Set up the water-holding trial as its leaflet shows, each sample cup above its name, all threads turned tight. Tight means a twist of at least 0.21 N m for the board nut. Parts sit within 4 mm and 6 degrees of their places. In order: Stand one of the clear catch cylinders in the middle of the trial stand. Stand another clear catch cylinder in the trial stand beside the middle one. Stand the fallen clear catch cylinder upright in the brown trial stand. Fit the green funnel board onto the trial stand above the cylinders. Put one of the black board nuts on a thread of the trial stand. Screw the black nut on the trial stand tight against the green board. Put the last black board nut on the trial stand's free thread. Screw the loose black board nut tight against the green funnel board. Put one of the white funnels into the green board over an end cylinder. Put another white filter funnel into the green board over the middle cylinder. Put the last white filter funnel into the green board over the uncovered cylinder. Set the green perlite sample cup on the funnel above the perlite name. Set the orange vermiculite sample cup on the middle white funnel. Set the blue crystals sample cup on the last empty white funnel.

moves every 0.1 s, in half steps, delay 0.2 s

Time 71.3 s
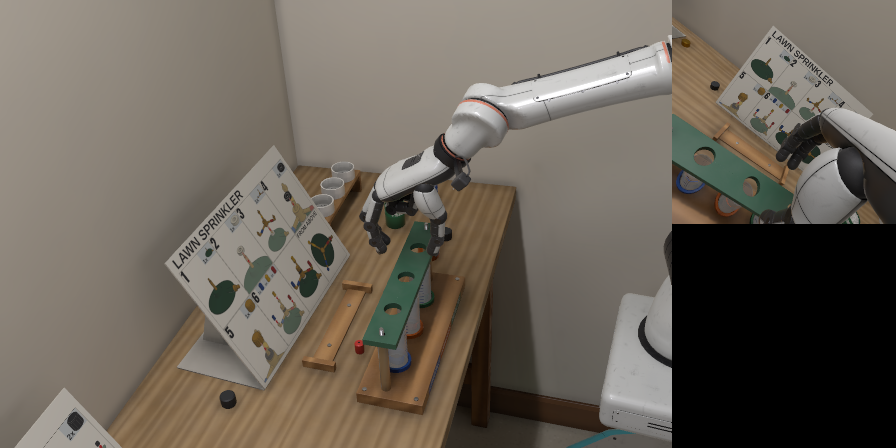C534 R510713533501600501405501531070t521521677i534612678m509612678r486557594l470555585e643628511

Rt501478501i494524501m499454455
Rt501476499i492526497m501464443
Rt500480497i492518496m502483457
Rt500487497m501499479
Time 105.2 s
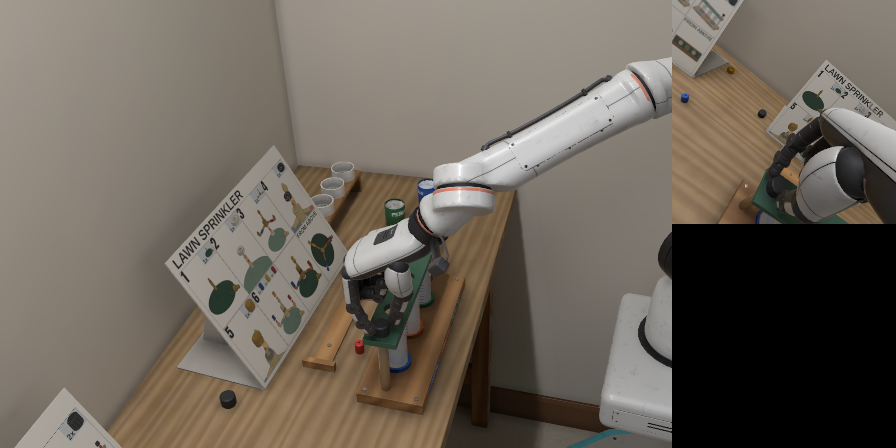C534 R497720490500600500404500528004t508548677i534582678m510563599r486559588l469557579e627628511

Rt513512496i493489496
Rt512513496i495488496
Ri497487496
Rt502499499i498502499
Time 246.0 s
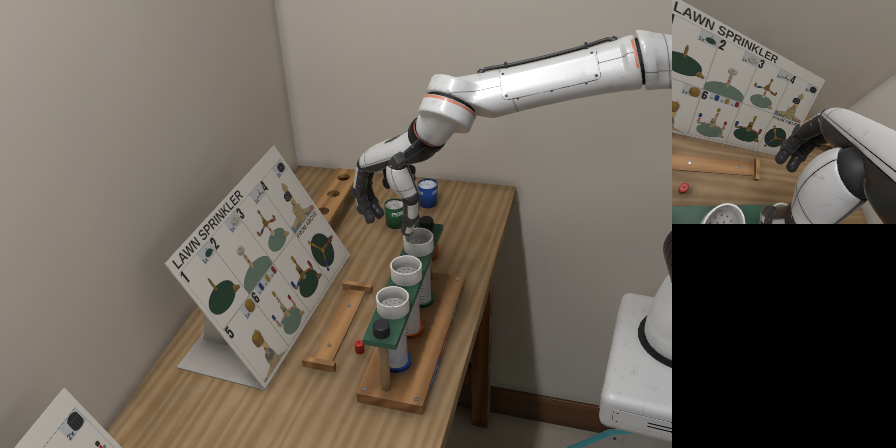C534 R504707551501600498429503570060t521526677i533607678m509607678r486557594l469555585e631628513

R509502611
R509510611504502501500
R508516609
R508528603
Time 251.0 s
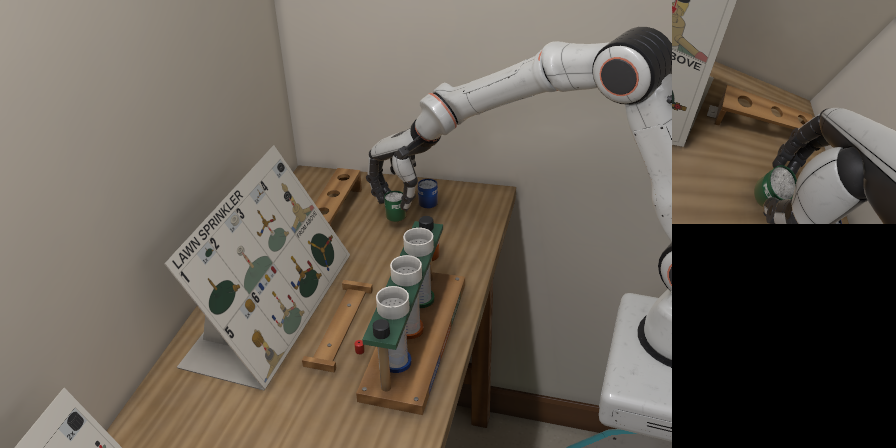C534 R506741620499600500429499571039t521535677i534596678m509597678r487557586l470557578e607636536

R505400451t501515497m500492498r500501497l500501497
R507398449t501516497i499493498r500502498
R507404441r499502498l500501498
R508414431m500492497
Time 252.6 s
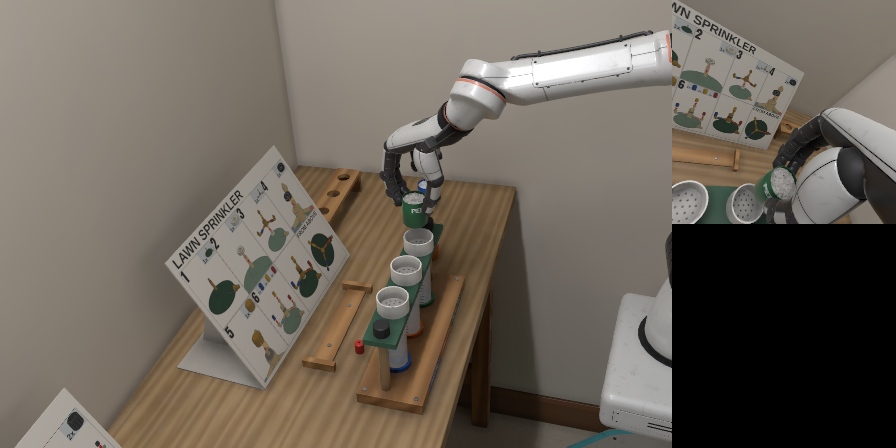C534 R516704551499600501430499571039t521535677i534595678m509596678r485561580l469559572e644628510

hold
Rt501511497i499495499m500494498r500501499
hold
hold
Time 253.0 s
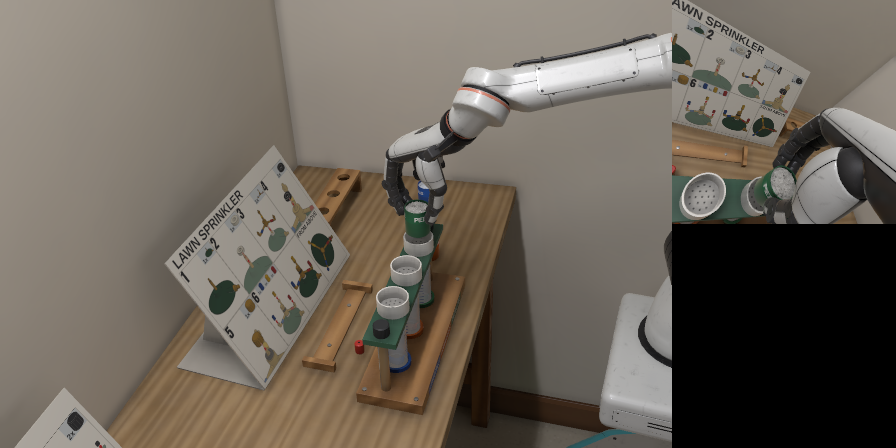C534 R516705549500600501430499571039t521536677i534595678m509596678r485561580l469559572e644628510

hold
hold
hold
R503502500
R501506499
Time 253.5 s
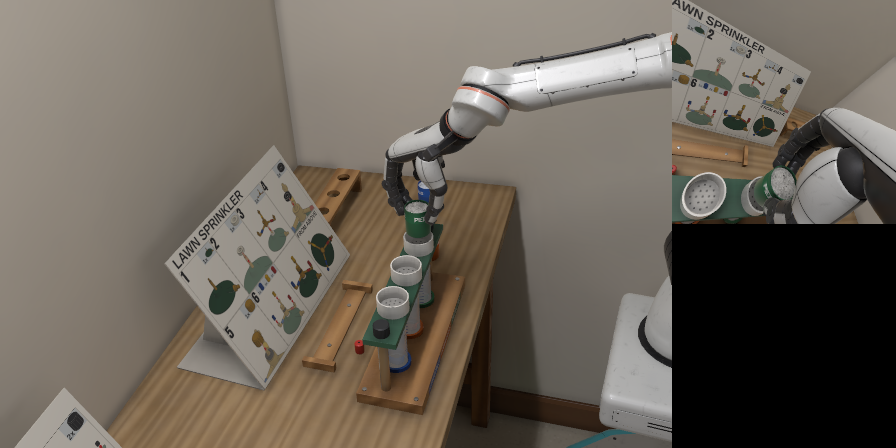C534 R516705549500600500429500571039t521535676i533596678m509596678r486561579l469559572e644628510

R500510497501500501500
R501510499
R501508499
R500510500
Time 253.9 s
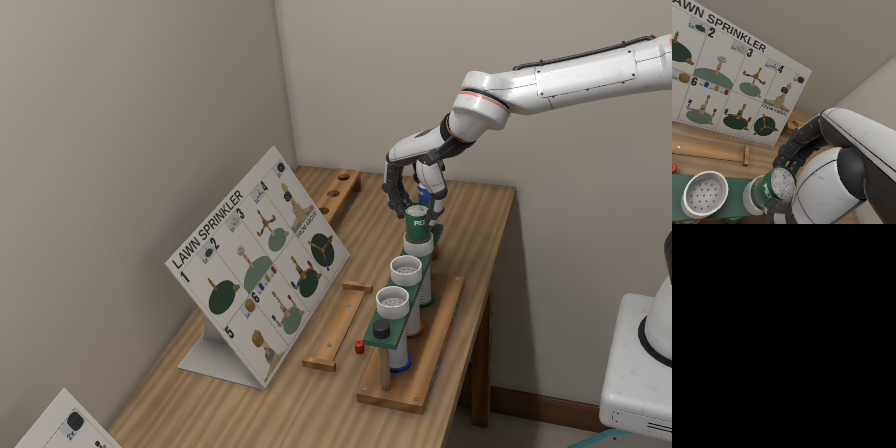C534 R516707548500600501430499571039t521535676i533596678m509596678r486561579l469559572e644628511

R500512500
R503510500
R503510500
R501510501
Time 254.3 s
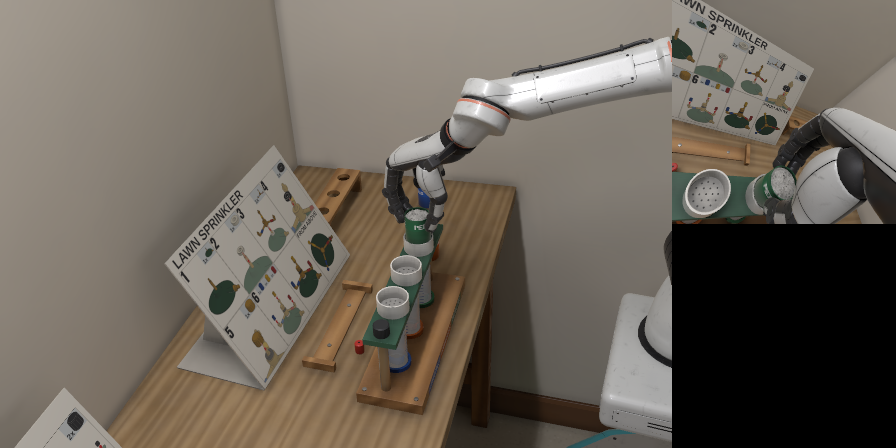C534 R516709548500600501430499571039t521535676i533596678m509596678r486561579l469559572e644628511

R501510501
R501510501
R500510500
R500510500
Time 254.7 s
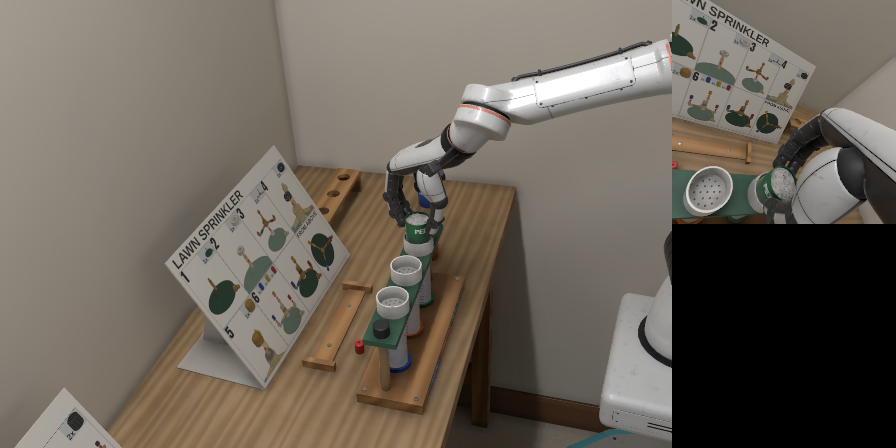C534 R516712548499600501430499571039t521535676i533596678m509596678r486561579l469559572e643628511

R503508500
R503504500
hold
hold
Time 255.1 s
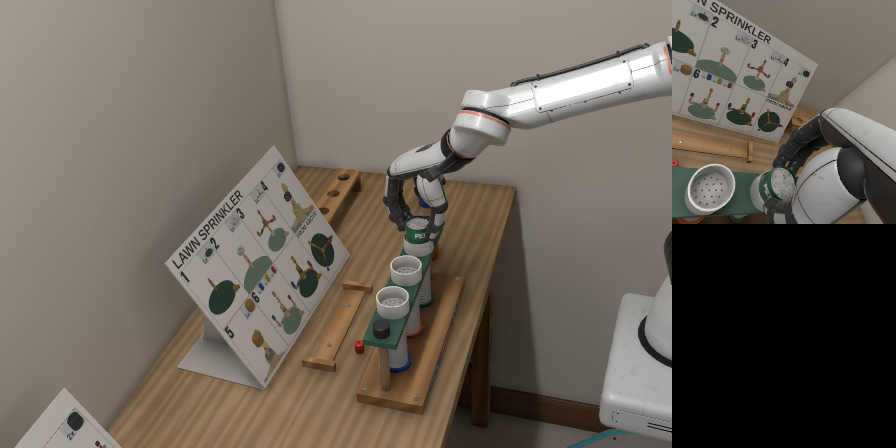C534 R516714548499600501430499571040t522535676i534596678m509596678r486561579l469559572e643628511

Rt501506499i500497499m500497499
R501498501t500501500i500499500m500499500
Rt500499500i500501500m500501500
Rt500499500i500502500m500502500
Rt500498500i500503500m500502500
Rt500498500i500503500m500503500
R500496500t500493500i500508500m500508500r500499502l500499502
R500492500i500508500m500508500r500497509l501497508
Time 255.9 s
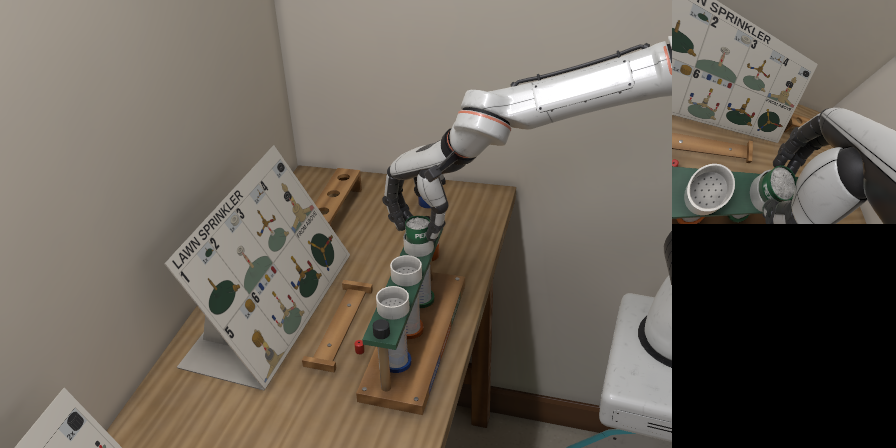C534 R516713548499600501430499571045t521532677i534599678m509599678r486561579l469559572e643628511

R503478500r500498506l500499506
R504462504r500496506l501499503
R505454523500496500500r500497505l501498504
R508458545500492500500
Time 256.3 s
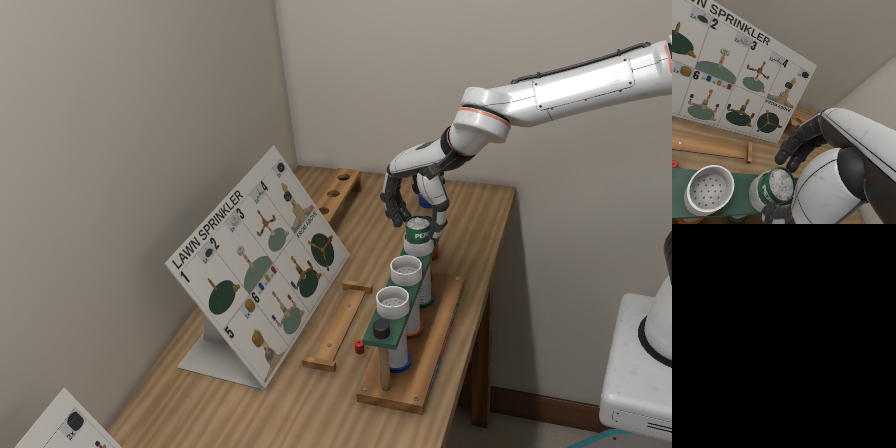C534 R516711548499600501430499571059t521526677i534607678m509607678r486559586l469557578e644628511

R516472574500488500500r500500503l501499503
R519490592500486500500r500501502l501500502
R521512599500484500500r500501502l501500502
R518530597500482500500l500501502
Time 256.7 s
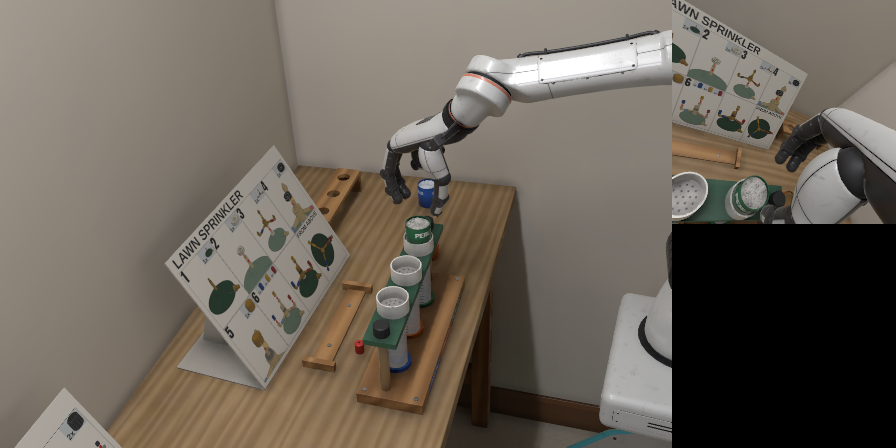C534 R518703560500600501425499566060t521526677i534607678m509607678r486556592l470555583e643628509

R517552584500482500500
R516572571501482501500
R513586554503482500500
R512592544503484500500
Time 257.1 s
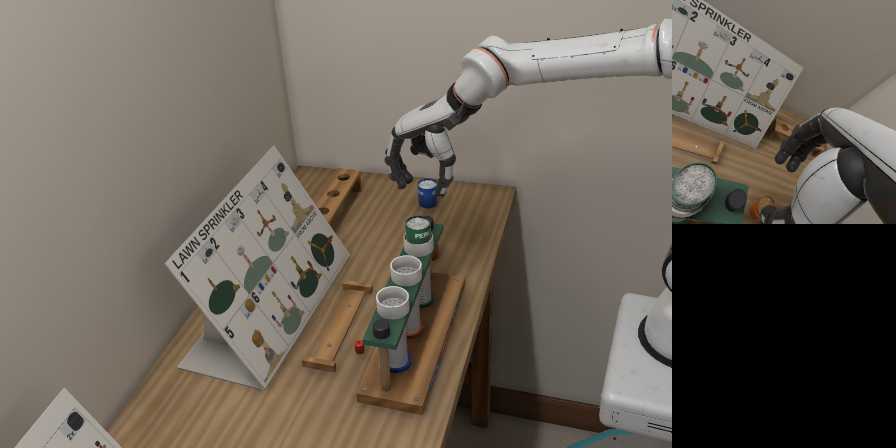C534 R521711579500600499416501554060t521526677i534607678m509607678r486557594l470556585e635628511

R511598537501484501500
R509590530501486501500
R508578523501490501500
R505556514501492501500
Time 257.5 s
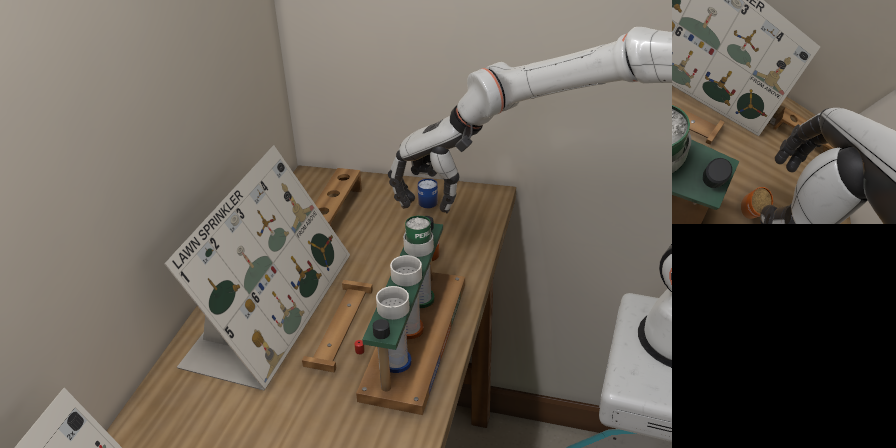C534 R522728588500600500410500544060t521526677i534607678m509607678r486557594l470556585e629628517

R504532507
hold
hold
hold
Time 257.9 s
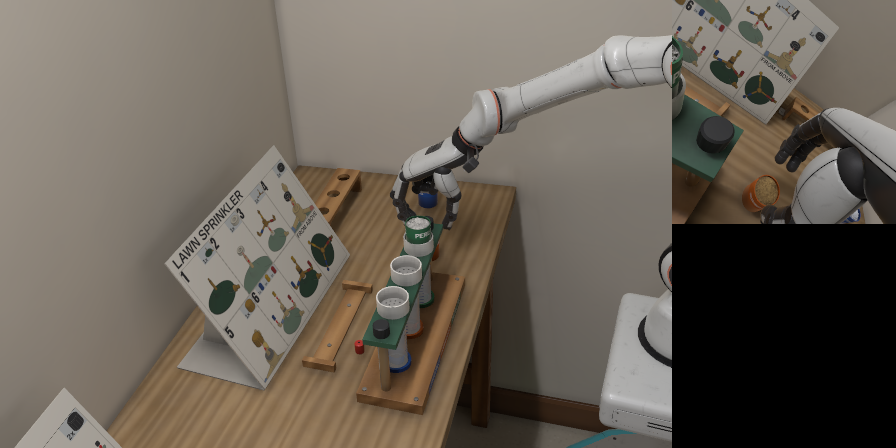C534 R523741592500600500407500538060t521526677i534607678m509607678r486557594l470556585e623629523

hold
hold
R501498499
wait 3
R500514497
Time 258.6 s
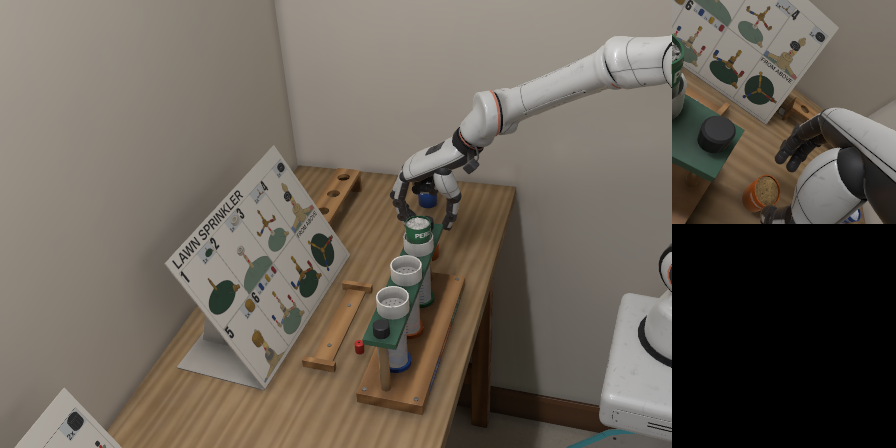C534 R523741592500600500407500538060t521526677i534607678m509607678r486557594l470556585e623629522

R500530497
R500542497
R501540499
R501536499
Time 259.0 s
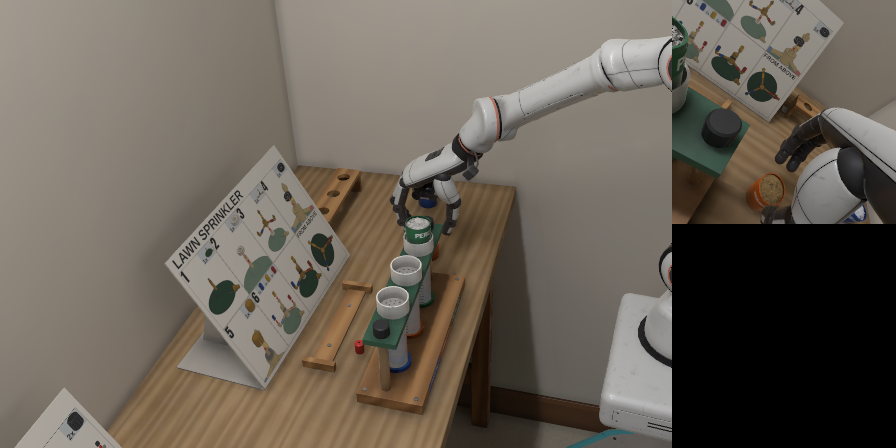C534 R523745591500600500407500538060t521526677i534607678m509607678r486557594l470556585e622629523

R501528499500500500500
R501516499
hold
hold
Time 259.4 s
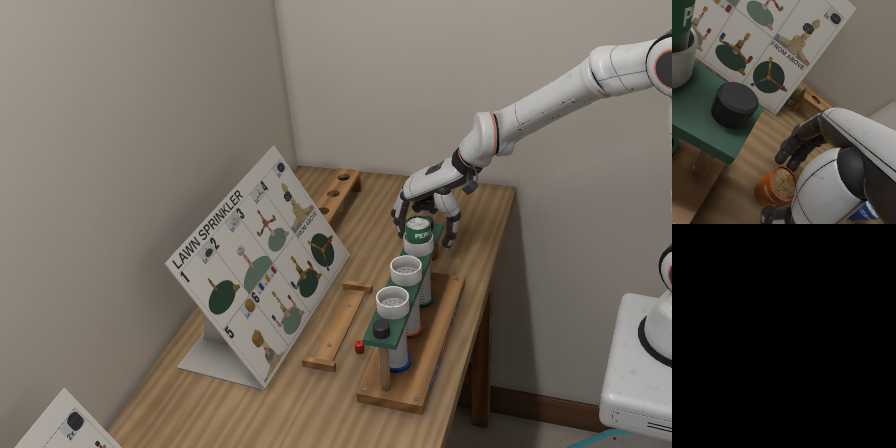C534 R523753591501600500407501538060t521526677i534607678m509607678r486557594l470556585e619630526

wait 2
Rt500505500i500494500m500494500
hold
Rt500505500i500494500m500494500
Rt500504500i500494500m500494500
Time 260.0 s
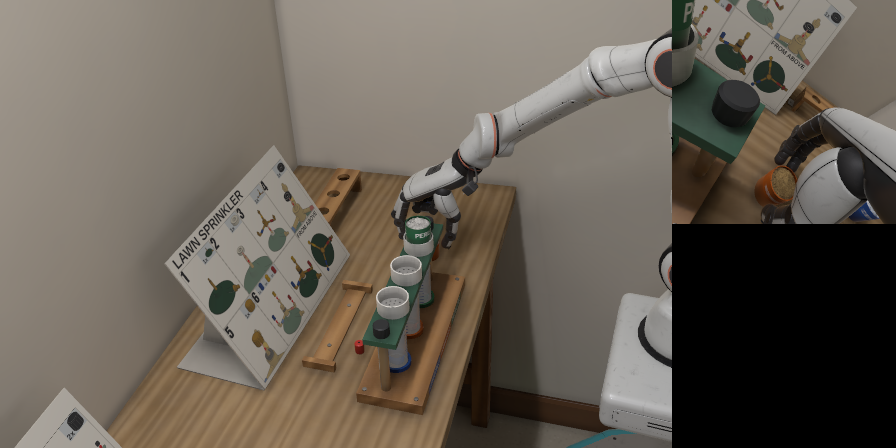C534 R523753591500600500407500538054t521528677i534604678m509604678r486557594l470556585e619630527

Rt500504500i500494500m500494500
Rt500504500i500494500m500494500
Rt500499500i500494500m500499500
Rt500502499i500498499m500498499
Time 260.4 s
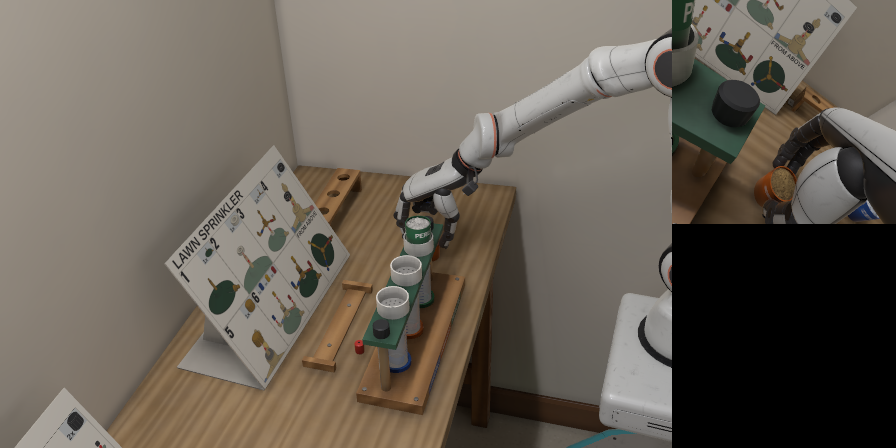C534 R523753591500600500407500538042t522533677i534595678m509596679r486557594l470556585e619630527

Rt500509498i499497499m500496498r500501498l501500498
Rt501513498i499497499m500495498r500500496l501501496
R501488499t501513498i499495499m500494498r500500496
R500466494t501514498i499494499m500493498r500500496l501501496
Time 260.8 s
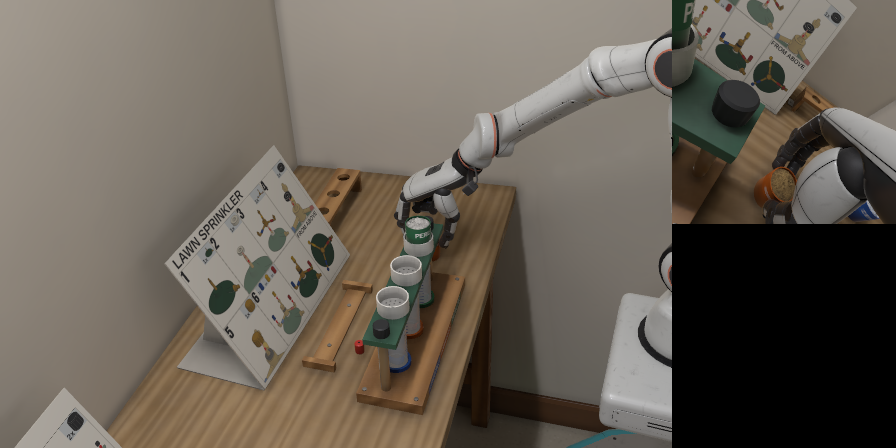C534 R523753591500600500407500538040t521533676i534594678m509595678r486557592l470556583e619630527

R497440489r500500496l501501497
R496418479t501514497i499493498r500501496l500501497
R495404474m500492497r500501496l500500497
R493396473r500501496l500501497
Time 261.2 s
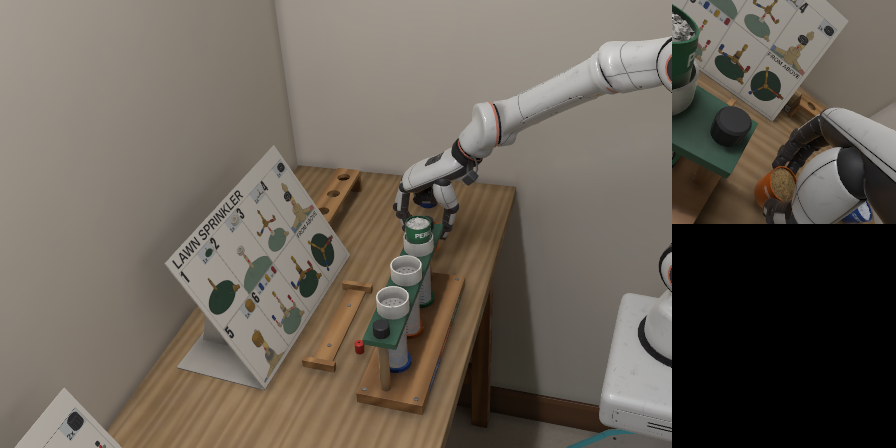C534 R522741589500600500407500538039t522534677i534594678m509595678r486557586l470558578e624629521

R492394472r500501496l500501497
R493396473
R493394473t501515497r499502498l500501497
R495394472
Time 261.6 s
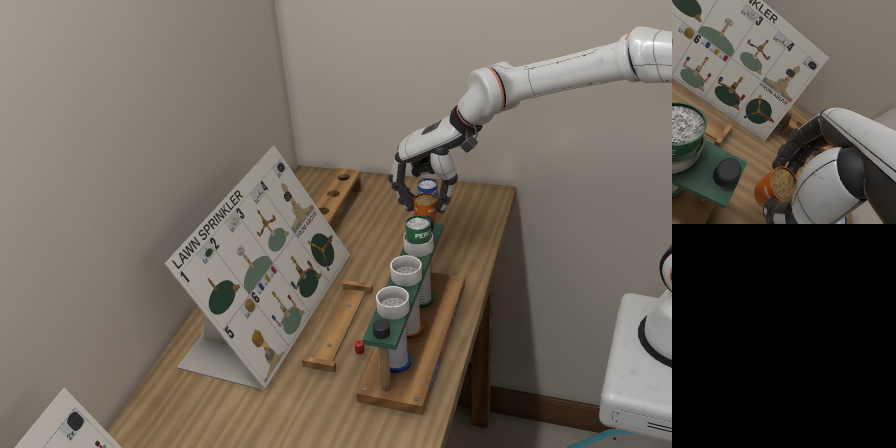C534 R521719583500600501408500538039t522534677i534594678m509595678r486558581l469559574e632628514

R492392469
R491396467r500502499
R489400460
R487406446
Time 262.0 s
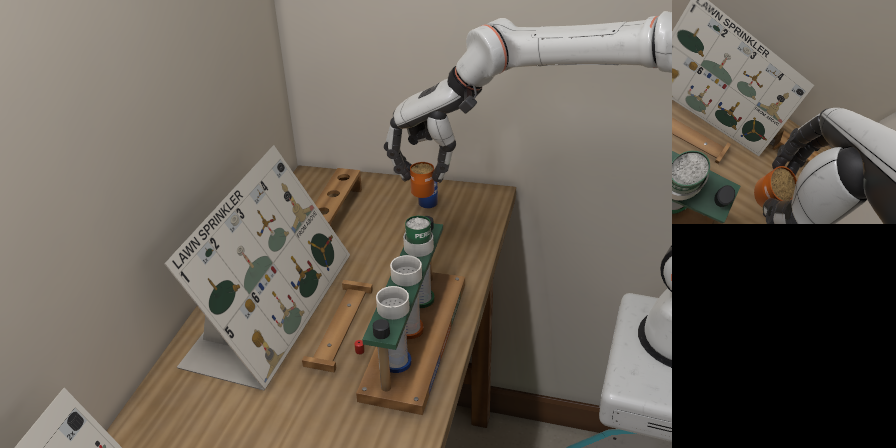C534 R520699577500600501408500538039t522534677i534594678m509595678r486560580l469559572e637628510

R484426429
R480454413
R476484403
R475516402
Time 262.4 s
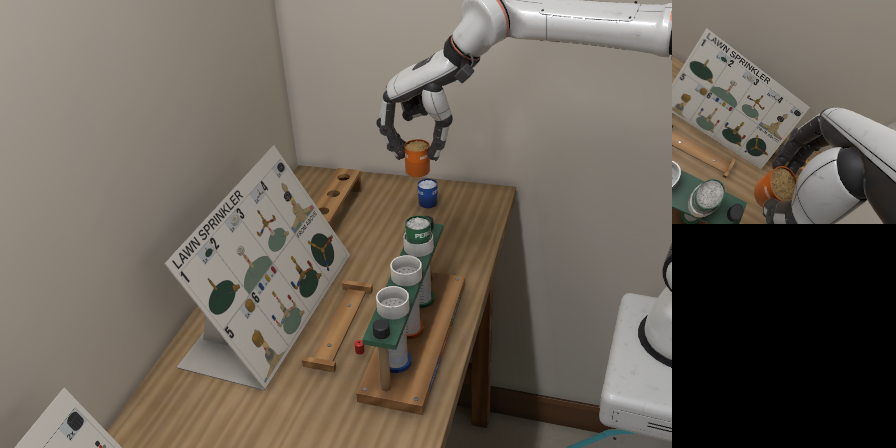C534 R516681561500600501408500538039t522534677i534594678m509595678r486561580l469559572e642628509

R478542408499498501500
R480558413
R483568422
R484576432
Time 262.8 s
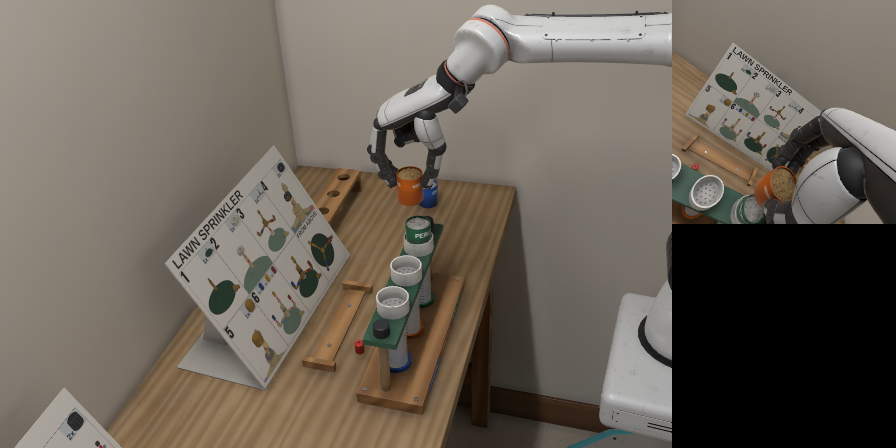C534 R512688541500600501408500538039t522534677i534594678m509595678r486561580l469559572e645629510

R488568445
R492554457
R495532474
R499516490
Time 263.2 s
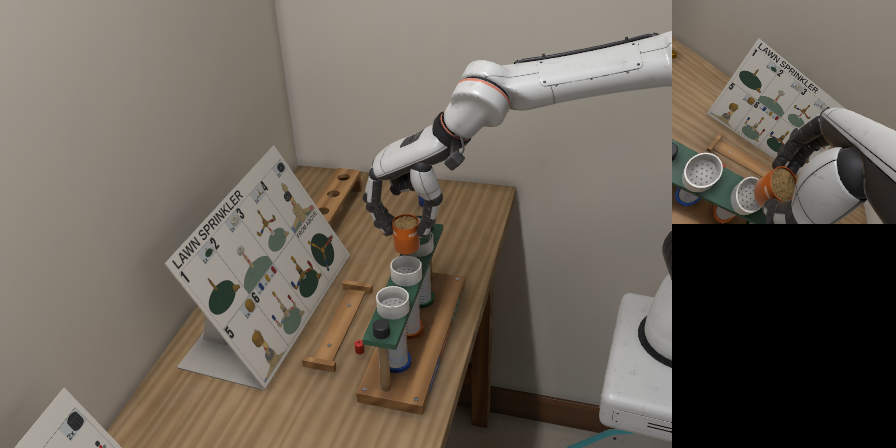C534 R509703528500600501407500538039t522534677i534594678m509595678r486561580l469559572e644628511

hold
hold
hold
hold
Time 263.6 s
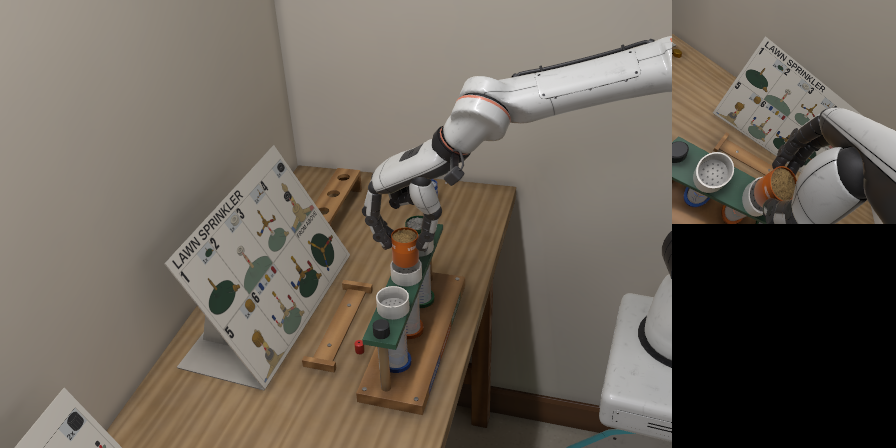C534 R509705527500600501407500538039t522534677i534594678m509595678r486561580l469559572e644628512

hold
R503498503
hold
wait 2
R500502500
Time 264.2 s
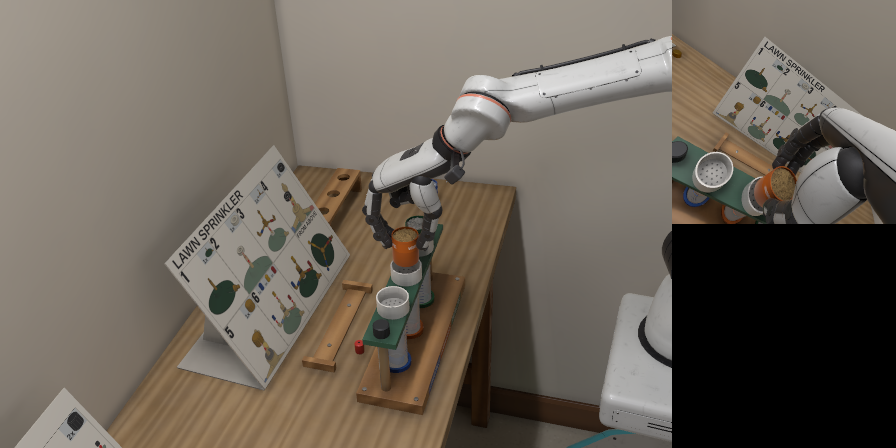C534 R509705527500600500407500538039t522534677i534594678m509595678r486561580l469559572e644628511

R500506500499500499500
R500508500
R500508500
R500508500
R501510501
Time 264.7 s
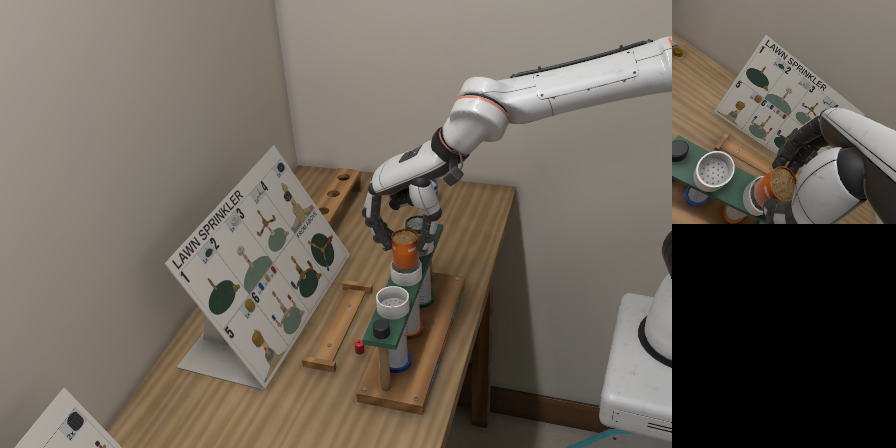C534 R509706527501600500407501538039t522534677i534594678m509595678r486561580l469559572e643628512

R501510501
R501508501
R501508501
R501508501
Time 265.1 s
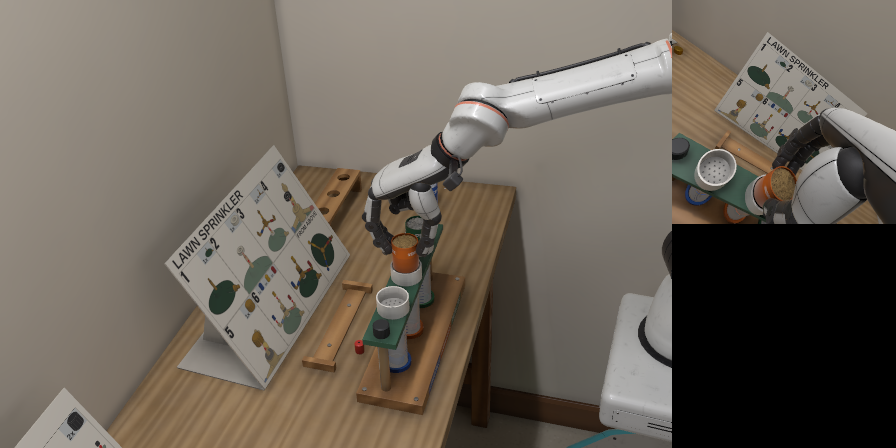C534 R509708527501600500407501538039t522534677i534594678m509595678r486561580l469559572e643628512

R501510501
R503510500
R503510500
R500508500
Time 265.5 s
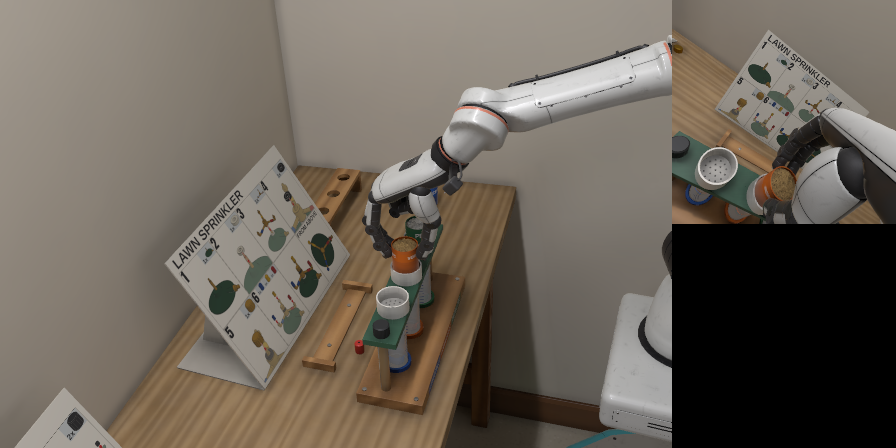C534 R509710527500600500407501538039t522534677i534594678m509595678r486561580l469559572e643628512

R500508500
R501508501
R503506500
hold
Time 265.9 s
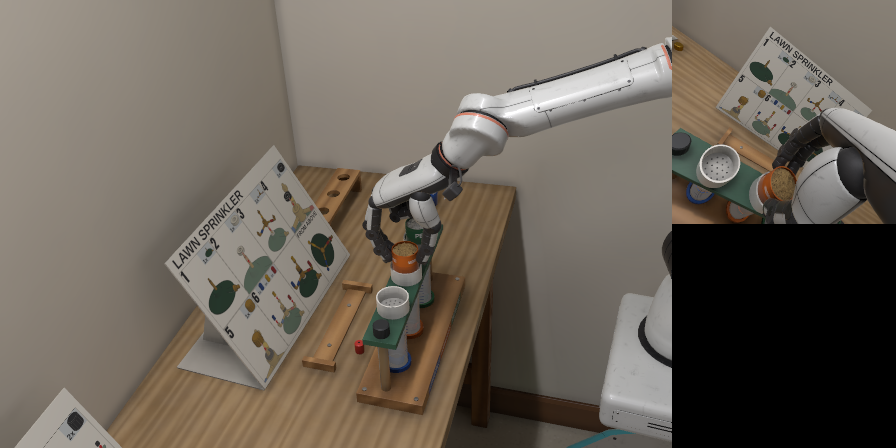C534 R509713527501600500407501538039t522534677i534594678m509595678r486561580l469559572e642628512

R501500501
hold
hold
Rt501508498i500497499m500497499
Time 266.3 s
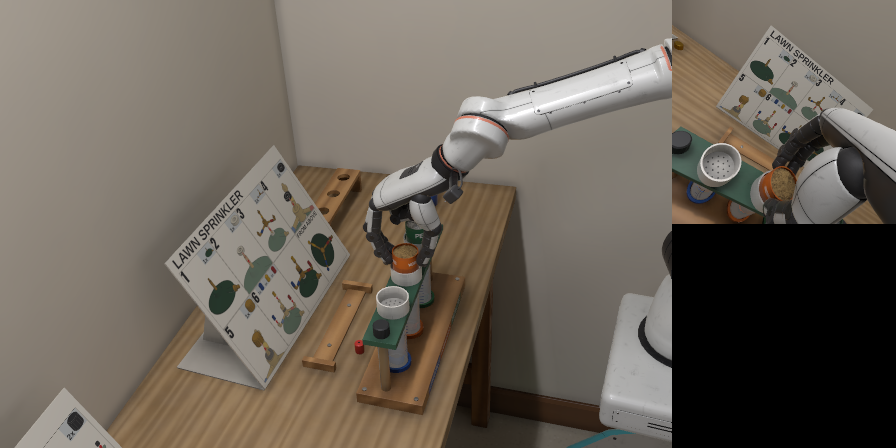C534 R509714527501600500407501538040t522534676i534594678m509595678r486561580l469559572e642628512

R501498501t500501500i500499500m500499500
Rt500499500i500501500m500501500
Rt500498500i500502500m500502500
Rt500498500i500502500m500502500
Rt500498500i500503500m500503500
R503496500t500493500i500510500m500509500r500497504l501498505
R503492500t500494500i500510500m500509500r500498504l500498504
R500476500r500497509l501497508
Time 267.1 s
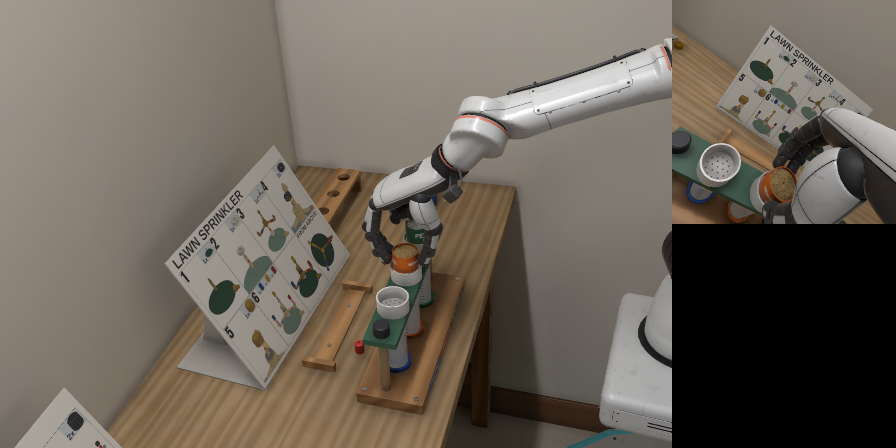C534 R509714527501600500407501538047t521530677i534598678m509599678r486561580l469559572e642628512

R501460504t500499500l500499505
R507456527r500500505l500500504
R510462554r500500503l501500502
R515466580r500500503l501500502
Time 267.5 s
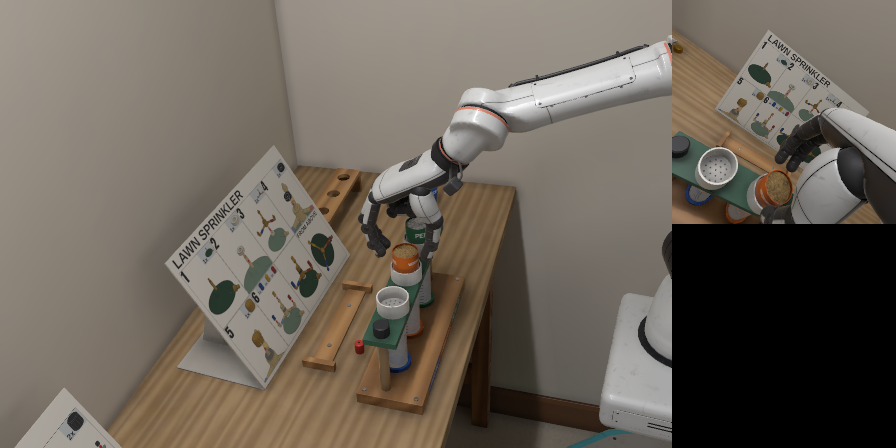C534 R509708528500600500407500538061t521525677i534607678m509607678r486557589l469556580e644628511

R517468595t500501500l501500502
R519470601r500500502l500500502
R521474602l500499502
R521480602
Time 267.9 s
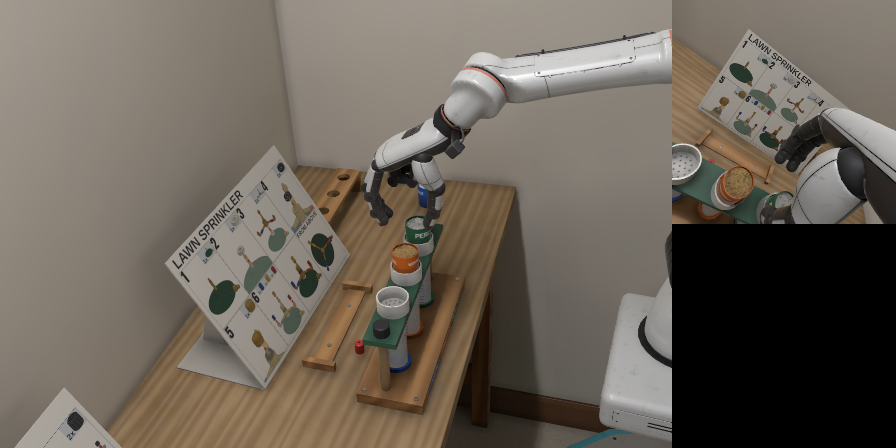C534 R511701545500600499407501537060t521526677i534607678m509607678r486558593l470556583e642628510

R519482604
R519486604
R519490604
R521496605
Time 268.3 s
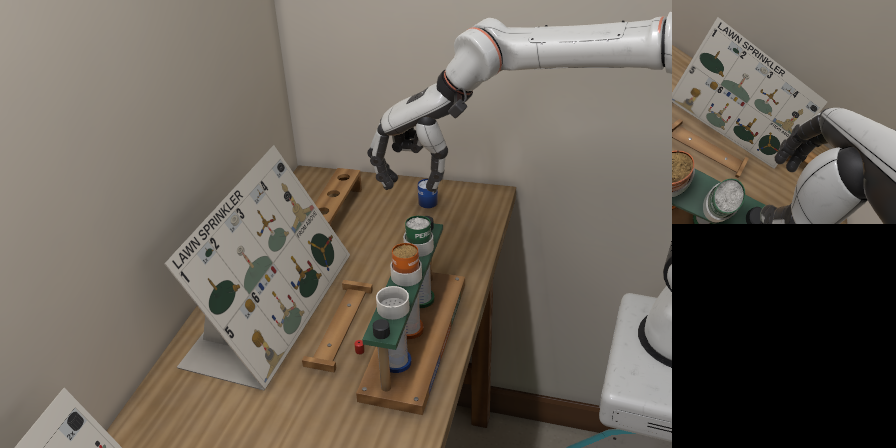C534 R515696567500600499407501537060t521526677i534607678m509607678r486558594l469555585e637628511

R521500605
R521508602
R519516601
R519528595
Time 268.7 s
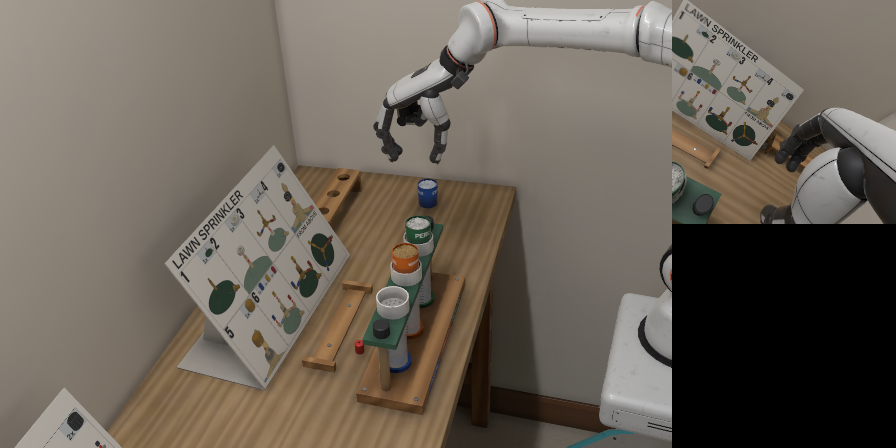C534 R518695587500600499407501537060t521526677i534607678m509607678r486558594l469555585e630628516

R519540592
R518554585
R515564577
R514574570
